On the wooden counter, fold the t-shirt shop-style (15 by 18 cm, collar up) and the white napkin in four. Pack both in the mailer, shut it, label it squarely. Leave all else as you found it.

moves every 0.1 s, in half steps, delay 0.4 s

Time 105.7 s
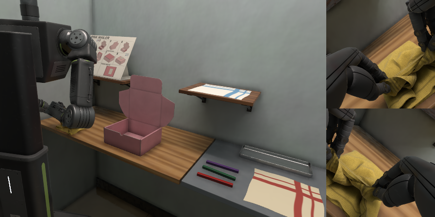C517 R377620536498594534535469588000t514540602i519546607m504542606r489539602l477540592e423574447 L355619549530594514441530426000t513468604i518458606m504459606r489462603l477460592e282571470

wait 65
Rt504529480i496474487m500490494r500502501l500502500 Lt506462476i496523487m501511493r500498500l499498500
Rt501511493i498491496m500501497r500509501l498508501 Lt502480490i498507496m500499497r500494500l498490501
R500504500497500501500t499487501i499507498m499514499r500517501l498516501 L500504500499500502500t500505499i499488501m500488500r500484500l498480501
Rt498478502i499513499m499518500r500516500l500520500 L500504500497500501500t500515501i499483501m500485500r499478501l500481500
R500504500496500500500t498475503i499514498m499516500r501510499l502514499 L500504500497500503500t500519501i500483499m500484499r500487500
R501504498495500502500t499485502i499510500m499508500r500508499 L500504500497502503500t500512501i500490499m500490500r501492499l501494499
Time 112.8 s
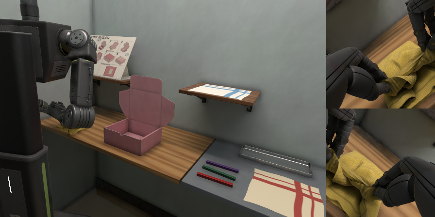C517 R377619535498594534535469588000t515540602i519546607m505542606r489540602l477541592e423574447 L355619548530594514441530426000t513468604i519457606m503459606r489461603l477459592e282571469

R499504497495498502500t500496501i500503500m499502500r500505500l501503500 L500504500496502505500t500504500i500497499r501497499l501497499
R499504497495498502500l500501500 L501504498494502504500m500499500l501499500
R498504499493498501500i500499500 L499504497494500504500t500499500i500501500
R501502498493500501500 L499502497494500504500
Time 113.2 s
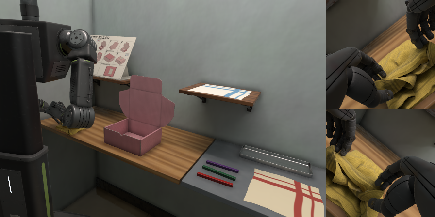C517 R377620535497595532536471589029t513519604i518560605m504561605r490557602l476561592e423574447 L355620548529595513440529425027t513481604i517440606m503442605r489442603l476439592e282571469

R499502497492500503500 L497502497493500506500
R497500492490498503500 L496500494493502506500
R494500489490498504500 L495500491493502508500
R493500486488498504500 L494500489490502509500
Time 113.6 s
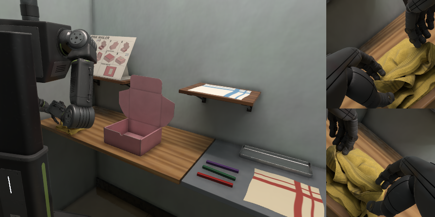C517 R377620535496596529535474590031t513518605i518561605m503561605r489561602l477562592e423574447 L355620548527596511439526425030t513482604i517439605m503439605r490439602l477437592e282571470

R495502487490498504500 L492502488
R496502490490498503500 L494502489493502506500
hold
hold
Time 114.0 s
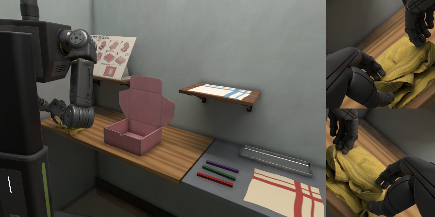C517 R376620534494597524535479591031t513518605i518561605m503561605r489561602l477562592e423574446 L354620547524597507438521425030t513482604i517439605m503439605r490439602l477437592e283572470

hold
hold
hold
hold
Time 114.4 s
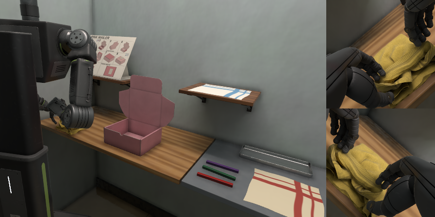C517 R375620532492598519534484593031t513518605i518561605m503561605r489561602l477562592e422574446 L353620545521598503437516424030t513482604i517439605m503439605r490439602l477437592e282571470

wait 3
R500498500 L500498500
R501492498 L500494500
R499486497 L499488497
R498482495 L499484497
R498480495 L498478495
R498476495e502498496 L497476497
R498476495 L495474496
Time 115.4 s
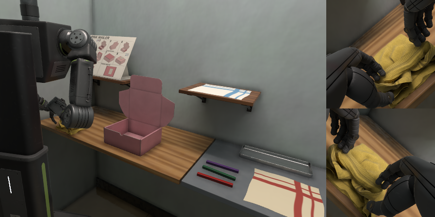C517 R375619532492598519534484593031t513518605i518561605m503561605r489561602l477562592e422574446 L353619545521598503436516424030t513482604i517439605m503439605r490439602l477437592e282571470

R498474495 L495474496
R498476495 L497476497
R498478495 L497478497
R499484497 L499484497
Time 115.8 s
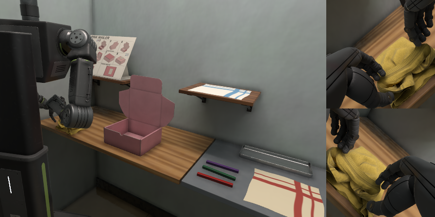C517 R375616531492598519534484593031t513518605i518561605m503561605r489561602l477562592e422573445 L353616545521598503437516424030t513482604i517439605m503439605r490439602l477437592e282571469

R499490497 L499488497
hold
hold
hold
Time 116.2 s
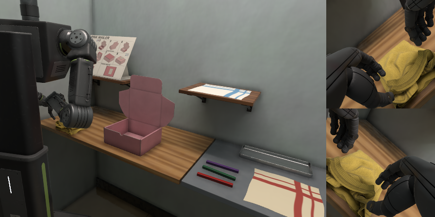C517 R375612530492598519534484593031t513518605i518561605m503561605r489561602l477562592e422573444 L352612544521598503436516424030t513482604i517439605m503439605r490439602l477437592e281570468

hold
R506502507499500502500t500505500i500495500m500495500r500494500l500495500 L504502506497500501500t500495500i500505500m500504500r500505500l500504500
R509502515497500501500 L507502514497500503500
R515502526497498503500t500505500i500495500m500495500r500494500l500495500 L512504522497502503500i500505500m500504500r500505500l500504500
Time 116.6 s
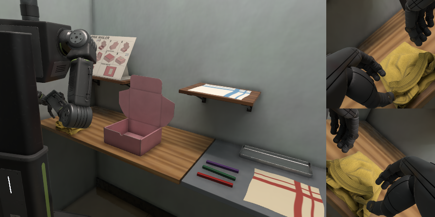C517 R374610530492598519534484593031t513518605i518561605m503561605r489561602l477562592e421573444 L352610544521598503436516424030t513482604i517439605m503439605r490439602l477437592e281570468

R518504531495498502500t500505500i500495500m500495500r500494500l500495500 L516504530496502505500t500496500i500505500m500504500r500505500l500505500
R520504536495498502500i500495500m500495500r500494500l500495500 L517506533496502505500i500505500m500504500r500505500l500505500
R522504537493498501500t499505500i500495500m500495500r500495500l500495500 L518504535494502504500t500496500i500505500m500504500r500505500l500506500e529526540
R522504537493498501500t499505500i500495500m500495500l501495500 L518504535494502504500t500496500i500505500m500504500r500505500l500506500
R521506534493498501500t500503500i500497500m500498500 L516506535494504504500t500496500m500504500
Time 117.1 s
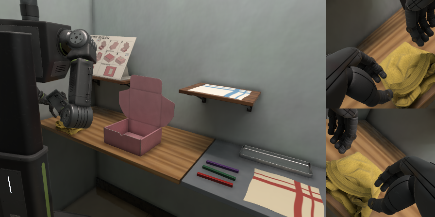C517 R376611532492598518534486593020t513523605i518556605m503556605r489554602l476557592e422573445 L353611546520598502436514424020t513477604i517445605m503443605r490444602l477442592e282571470

R518508529493498501500t501511497i500494498m500497499 L516506530496502505500t500496500m500504500
R514510525495498502500t500502500i500499500m500498500 L512510522496502505500t501490497i500506498m500502499
R510514517495498502500t501509497i500495498m500497499 L509514515496502505500t500499500i500501500m500501500
R506520511495498502500t502515493i499491497m501495498 L506522511496502505500t500493498i500504499m500502500
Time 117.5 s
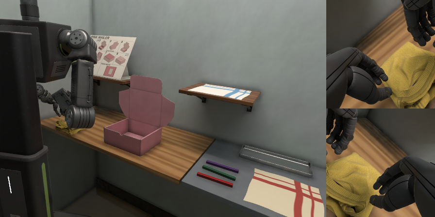C517 R379611538490598514533490594008t512529605i518549606m503549605r489549603l477551592e423576449 L355611551518598498435510425010t513473604i517451606m503449605r490451602l477449592e286575476

R505530509495498502500t500497501i500501501m500500501e511504515 L503530508t501485493i500508496m500505498
R502536505495500502500m500502501e510502513 L504536506497500503500t499500500i500499500m501500500
R503536503495500502500 L503536503497500503500t500506502i500497501m500499501
R502532501t500497501i500501500 L502532501
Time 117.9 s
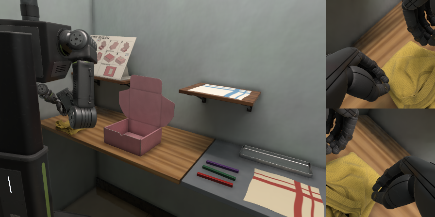C517 R381612541489599511532493594000t513536603i518545604m503547605r489549602l477549592e424577453 L357612554515599496434507426001t513467603i517454605m503451605r490452602l477451592e289577481

R501522498
R498514495 L498514495
R495506491 L495506491
R491504485 L491504485
